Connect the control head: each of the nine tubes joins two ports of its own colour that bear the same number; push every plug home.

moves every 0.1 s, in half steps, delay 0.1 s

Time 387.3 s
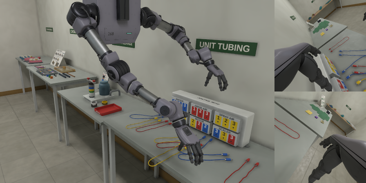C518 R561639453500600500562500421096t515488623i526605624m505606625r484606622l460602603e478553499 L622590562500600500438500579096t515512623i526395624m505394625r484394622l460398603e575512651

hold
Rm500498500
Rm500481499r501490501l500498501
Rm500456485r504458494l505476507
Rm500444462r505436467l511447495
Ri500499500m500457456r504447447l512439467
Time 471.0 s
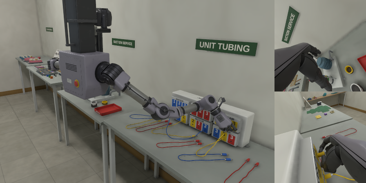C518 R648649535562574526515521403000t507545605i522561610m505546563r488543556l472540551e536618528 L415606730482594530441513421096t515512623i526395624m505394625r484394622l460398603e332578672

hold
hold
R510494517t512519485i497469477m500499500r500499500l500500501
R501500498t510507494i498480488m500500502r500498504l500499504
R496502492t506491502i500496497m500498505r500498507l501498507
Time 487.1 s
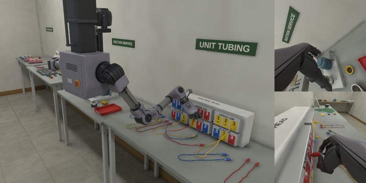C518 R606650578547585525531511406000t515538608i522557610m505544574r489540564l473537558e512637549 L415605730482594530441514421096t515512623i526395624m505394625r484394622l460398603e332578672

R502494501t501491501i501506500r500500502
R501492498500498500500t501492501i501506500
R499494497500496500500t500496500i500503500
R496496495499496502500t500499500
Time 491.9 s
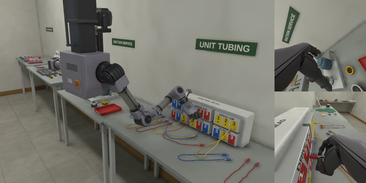C518 R605649576546585526534511406000t515533608i521552609m505543574r489540566l473537559e511638546 L415605731482594530441514421096t515512623i526395624m505394625r484394622l460398603e332578672

Ri500494496m500500497r500500497l500500497
Rt501508497i499492495m500500497r500500497
Rm500500497r500500497l500500498
Rm500500497r500500497l500500498
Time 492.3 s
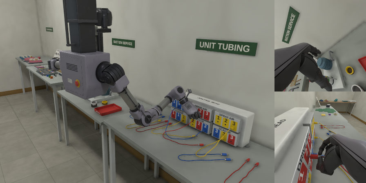C518 R605649576546585526534511406000t514535608i521553609m505543570r489540562l473537556e511638546 L416605731482594530441514421096t515512623i526395624m505394625r484394622l460398603e332578672

hold
Ri500494497m500500497r500501497l500500498
Rt503508497i500493497m500500497l500501498
R501498503t503509496i500492496m500500497r500501498l500501498
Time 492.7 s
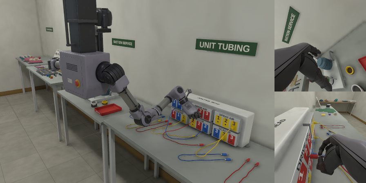C518 R605649576546585526534511406000t514536608i521552609m505543567r489540559l473537554e511638546 L415605731482594530441514421096t515512623i526395624m505394625r484394622l460398603e332578672

R502496504t503511495i499491495m500500497r500501498l500501498
R507494507t503513493i499490493m500501498
R511494512t503514492i499488492r500501499l500501499
R515492517t504516491i499487491m500501499r500501499l500501499
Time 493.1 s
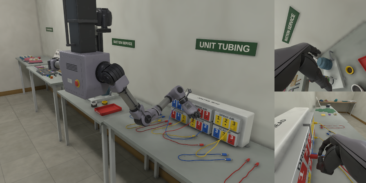C518 R605649577546585526534511406000t514536609i521552609m505544563r488542556l473539552e511638546 L415605730482594530441514421096t515512623i526395624m505394625r484394622l460398603e332578672

R520490521t504517491i499486491
R522490524l500501499
R524490526
hold
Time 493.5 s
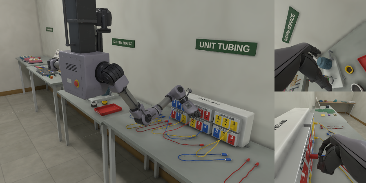C518 R605649577546585525533510406000t513537608i521552608m505545563r488543556l472540551e512637549 L415606730482594530441514421096t515512623i526395624m505394625r484394622l460398603e332578672

R524490526
hold
hold
R527494525
R529496525
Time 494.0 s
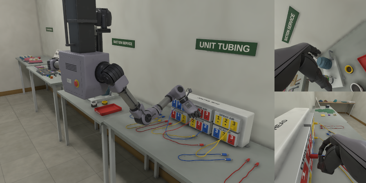C518 R605649577546585525533510406000t513538608i521552607m505545563r488543556l472540551e512636549 L414606730482594530441513421096t515512623i526395624m505394625r484394622l460398603e332578672

hold
R523492523503498499500
hold
hold
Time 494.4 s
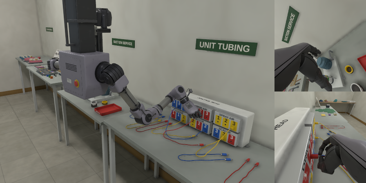C518 R606649577546585526533510406000t513538607i521552607m505545563r488543556l472540551e513636549 L415606730482594530441514421096t515512623i526395624m505394625r484394622l460398603e332578672

R514494514
R507496504t504509495i499491496m500500503r500500502l500499502
R502498501t503499499i500503500m500499506r500498506l500499504
R498494499t503499500i500503501m500499511r500499507l501498508
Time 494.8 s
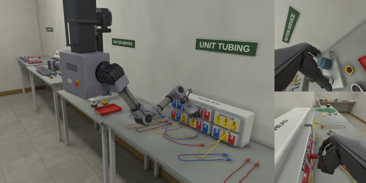C518 R606649577547584527534511407000t513538608i521552608m505544564r488542557l472540552e512637548 L415605730482594530441514421096t515512623i526395624m505394625r484394622l460398603e332578672

R489478491t503495501i501508502m500499508r500500507
R480464472499502502500t502491501i501511502m500500506r500499505
R479482442497504505500t501492501i501508501l500500502
R485516418496508509500t499496500r500499502
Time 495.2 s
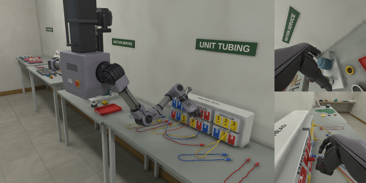C518 R603644574546585526533511406006t516532608i522562610m505543574r489541565l473538559e512638545 L415605731482594530441514421096t515512623i526395624m505394625r484394622l460398603e332578672

R494546409496510509500
R497562411496510509500
R496570416494508508500i500499500
R496572416494508508500
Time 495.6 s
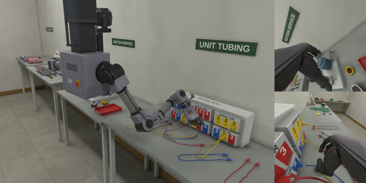C518 R602654555542588521526510404009t515530608i522564610m505543575r489540566l473538560e512639528 L416605731482594530441514421096t515512623i526395624m505394625r484394622l460398603e332578672

R497574418496508507500
R496574423496508507500
R498568446497506505500
R500554476
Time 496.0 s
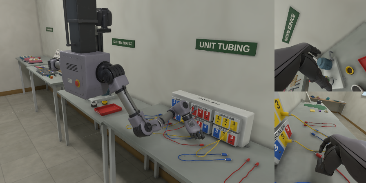C518 R601669539539591516521508402008t515530608i522563610m505543575r489540566l473538560e510638512 L416605731482594530441514421096t515512623i526395624m505394625r484394622l460398603e332578672

R499534494
R498516499
hold
hold
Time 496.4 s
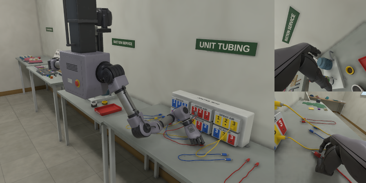C518 R601676537539591515520508402008t515530608i522563610m505543575r489540566l473538560e508638511 L415605731482594530441514421096t515512623i526395624m505394625r484394622l460398603e332578672

hold
R502500501501506503500
R503502499501514503500
R504502498500518500500
R502504497500518500500
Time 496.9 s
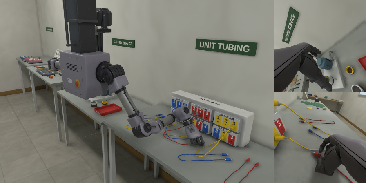C518 R601676537538591514516509402008t515530608i522563610m505543575r489540566l473538560e509638513 L415605731482594530441514421096t515512623i526395624m505394625r484394622l460398603e332578672

R501504496500518500500
R502504497499520502500
R504504498499520502500
R504506498500518500500
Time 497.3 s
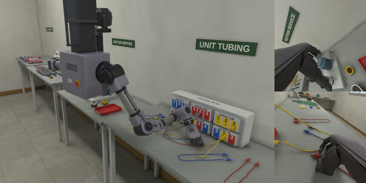C518 R601677536540591509502508400008t515530608i522563610m505543575r489540566l473538560e511638517 L415605731482594530441514421096t515512623i526395624m505394625r484394622l460398603e332578672

R502518497500512500500
R501528496
R500522500
hold
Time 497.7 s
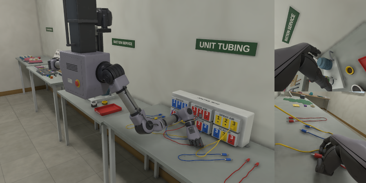C518 R602680535540592505493508401008t515530608i522563610m505543575r489540566l473538560e512638521 L415605731482594530441514421096t515512623i526395624m505394625r484394622l460398603e332578672

hold
Rt501501500i500498500
Rt500504500i499495500
hold
Rt500504500i500495500
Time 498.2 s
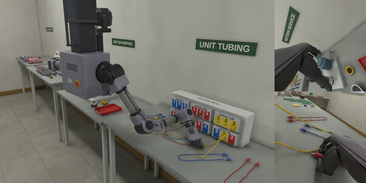C518 R602681535540592505493508401006t516531608i522561610m505543575r489540566l473538560e512638521 L416605731482594530441514421096t515512623i526395624m505394625r484394622l460398603e332578672

Rt500500501
Rt501502499i500496498m500500499r500500499l500500499
Rt501507497i499492496m500500497r500500497l500500497
Rt501510496i499489494
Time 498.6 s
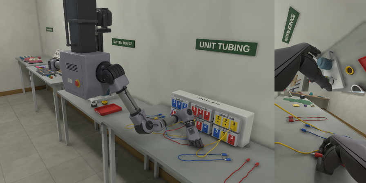C518 R602680535540592505493508401003t515533608i522558610m505543574r489540566l473538559e512638521 L416605731482594530441514421096t515512623i526395624m505394625r484394622l460398603e332578672

Rt501510496m500500497r500500497
Rm500500497r500500497l500500498
Rt502510496i499490495m500500497l500500498
Rm500500497r500500497l500500498
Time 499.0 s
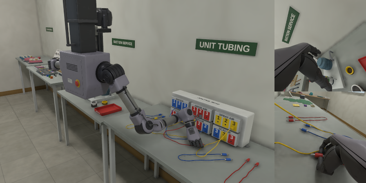C518 R602681535540592505493508401001t515534607i522557609m505544571r489540562l473538556e512638521 L416605731482594530441514421096t515512623i526395624m505394625r484394622l460398603e332578672

Rm500500497r500500497l500500498
R497500501
R487480501m500500497r500501497l500501498
R479456505500498500500
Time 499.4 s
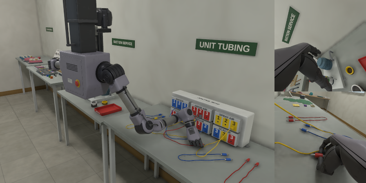C518 R602680535540592505493508401000t514535607i522557609m505544567r489540559l473538554e512638521 L416605731482594530441514421096t515512623i526395624m505394625r484394622l460398603e332578672

R484434528501488498500t502507497i499492496m500500497l500501498
R492424555501478498500t502508497m500501498r500501499
R499420577502470497500t502507498m500501498l500501498
R501424580502468497500t503506498i500493496r500501499
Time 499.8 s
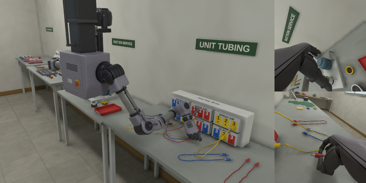C518 R599669541540591508501509400001t514535608i522557610m505544564r488542557l473539552e511639520 L415605730482594530441514421096t515512623i526395624m505394625r484394622l460398603e332578672

R503424579501468496500t503505498i500494497r500501499l500501499
R503426579501470496500t503505498i500495497
R502426583502470497500t502505498
R501436580502472497500
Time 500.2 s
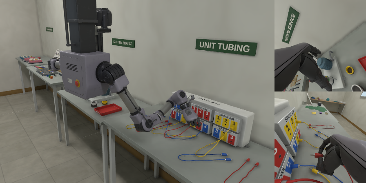C518 R599653558540590518524509403001t514534608i522557610m505545563r488543555l472540550e512639531 L415605731482594530441514421096t515512623i526395624m505394625r484394622l460398603e332578672

R502488562501480498500
R501544542501486498500i500495498
R498584521501492498500
R500598507501494498500
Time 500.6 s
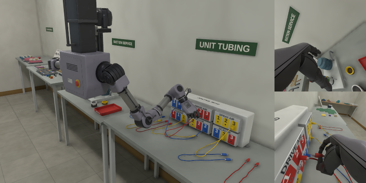C518 R600649571537589525538509408002t514534608i522557610m505545563r488543555l472540550e511639541 L416605731482594530441514421096t515512623i526395624m505394625r484394622l460398603e332578672

R503600502500494500500
R508590506t502507497i500492496
R517566514501498498500t502508497i499491495
R526540522t502509497
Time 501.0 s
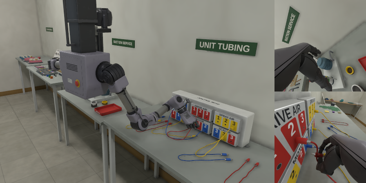C518 R600668573537589526542509410002t515534608i522557610m505545563r488543555l472540550e505642540 L415605731482594530441514421096t515512623i526395624m505394625r484394622l460398603e332578672

R522516517t502510496i499490494
R512506508t502507497i499493496
Rt502505498i500494497
hold
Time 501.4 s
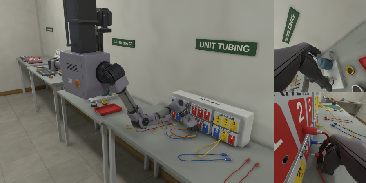C518 R605674576537589527542510410001t514534608i522556610m505545563r488543555l472540550e507641543 L416605731482594530441514421096t515512623i526395624m505394625r484394622l460398603e332578672

hold
hold
R502504501500502500500
R504506505501506498500
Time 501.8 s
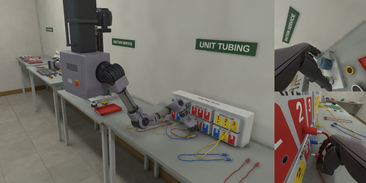C518 R604674576537589527542510410001t514534608i522556610m505545563r488543555l472540550e507641543 L416605731482594530441514421096t515512623i526395624m505394625r484394622l460398603e332578672

R506506506501508498500
R506506506501508498500
R507504507
R509502508
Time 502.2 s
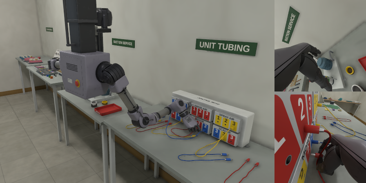C518 R605675577539588526538510408001t514534608i522556610m505545563r488543555l472540550e507640545 L415605731482594530441514421096t515512623i526395624m505394625r484394622l460398603e332578672

R508500506
R505500503
R502498501
R502494501
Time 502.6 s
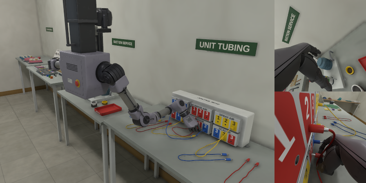C518 R607675578540588526538510408001t514534608i522556610m505545563r488543555l472540550e508639547 L415605731482594530441514421096t515512623i526395624m505394625r484394622l460398603e332578672

R503494502
R503494502
R503494502t502506498r500500501
Rt502507497i499493496
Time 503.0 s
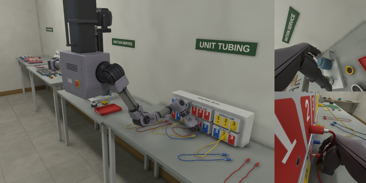C518 R607675578540588526538510408001t514534608i522556610m505545563r488543555l472540550e509639547 L415605731482594530441514421096t515512623i526395624m505394625r484394622l460398603e332578672

Rt503508497i500492496
R503498502t503509496i499491495
R505498503501500498500t504513494i499487492l500500501
R506496506503504495500t505523487i498479484m500500501r500499501
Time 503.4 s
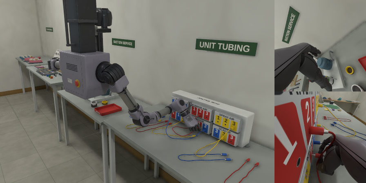C518 R607674578540588526538510408001t513534608i522556610m505545563r488543556l472540550e509639547 L415605731482594530441514421096t515512623i526395624m505394625r484394622l460398603e332578672

R509492508508508491500t508531479i498472475
R510488517511514488500
R513486523513516487500r500501499
R513484531513516487500t511528480i498471475m500500499
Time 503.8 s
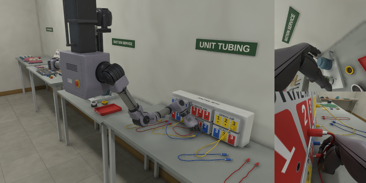C518 R608674578545585527533512406000t510538607i522556609m505545564r488542557l472540551e508639548 L415606730482594530441514421096t515512623i526395624m505394625r484394622l460398603e332578672

R515484534513514487500t512527480i498470474
R515486534513512487500
R519482537514508486500i497467473l500500499
R522482539
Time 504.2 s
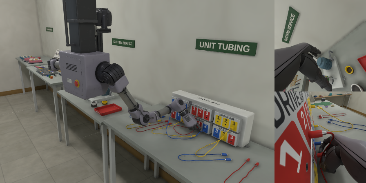C518 R609673581555579527523517404000t507544606i522560610m505545563r488543556l472540551e508638551 L415606730482594530441514421096t515512623i526395624m505394625r484394622l460398603e332578672

R525482538
R526480537
Rt514523481i497464471
hold
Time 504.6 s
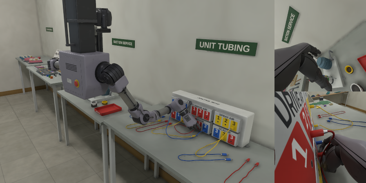C518 R610672583557577528521519404000t506545606i522561611m505545563r488543556l472540550e509637553 L415606730482594530441514421096t515512623i526395624m505394625r484394622l460398603e332578672

hold
R510492514t513522482i497466473
R501500498t512514490i498471480m500500502r500499502l500499502
R496502492t509498498i499487492m500500504r500497506l501498505
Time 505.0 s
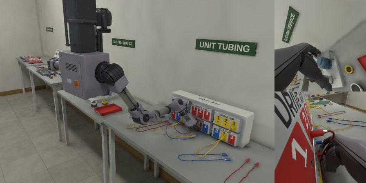C518 R610672583558576529522519404000t506546606i522562611m505545563r488543556l472540550e509638552 L415606730482594530441514421096t515512623i526395624m505394625r484394622l460398603e332578672

R491498489t508494502i500493498m500497508r500499507
R475484483t507491502i500499499m500499509r500499506l500499505
R459464475t506489501i500504498m500499507r500499507l500499505
R457438474500502500500t504490500i500504497m500501504
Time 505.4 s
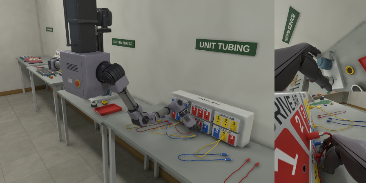C518 R609671581558575530523520405000t513537608i522560611m505543570r489541563l473538556e506640548 L416605731482594530441514421096t515512623i526395624m505394625r484394622l460398603e332578672

R470412480499504502500t502494500i500504500r500499502
R488392489498506503500t500499500
R501390488497506505500
R512418460497508505500t499501500
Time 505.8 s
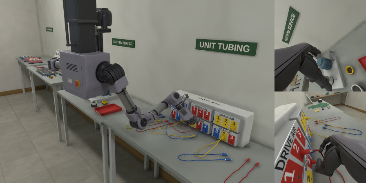C518 R602655576558576528521520404010t516528608i522563610m505544574r489540567l473537559e505641544 L415605731482594530441514421096t515512623i526395624m505394625r484394622l460398603e332578672

R526454426497512508500t500501500
R535490401495514511500
R543506394494518513500
R544514395494520513500
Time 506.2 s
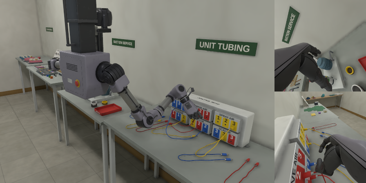C518 R606644563556580522512519403009t515530608i522563610m505544574r489540567l473537559e515637537 L416605731482594530441514421096t515512623i526395624m505394625r484394622l460398603e332578672

R545514393494520513500
R545514393494520513500
R545516390494520513500
R544516395494518513500
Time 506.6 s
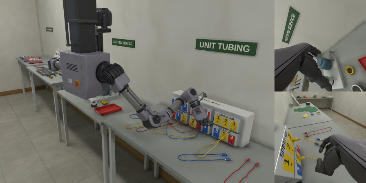C518 R615647541551585511497515401009t516530608i522563610m505544574r489540567l473537559e524630523 L416605731482594530441514421096t515512623i526395624m505394625r484394622l460398603e332578672

R542518398494518513500
R540534404496514509500
R536556414497510508500
R523582441497510505500
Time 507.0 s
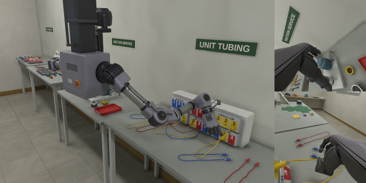C518 R624652519544590502484511402009t516530608i522563610m505544574r489540567l473537559e531622515 L416605731482594530441514421096t515512623i526395624m505394625r484394622l460398603e332578672

R511600469497510505500
R503598492498506503500
R501574503
R501542503497500501500
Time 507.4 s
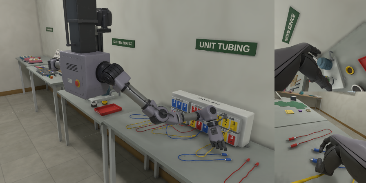C518 R627670510540591499477509403009t516530608i522563610m505544574r489540567l473537559e533621521 L415605731482594530441514421096t515512623i526395624m505394625r484394622l460398603e332578672

R501516503
hold
R499502502
hold
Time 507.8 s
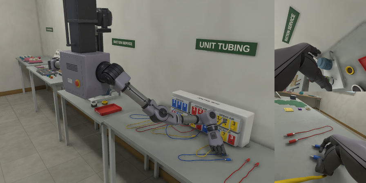C518 R627675510540592498477507403009t516530608i522563610m505544574r489540567l473537559e533621525 L416605731482594530441514421096t515512623i526395624m505394625r484394622l460398603e332578672

hold
R502510501
R503522502501502498500
R503528502
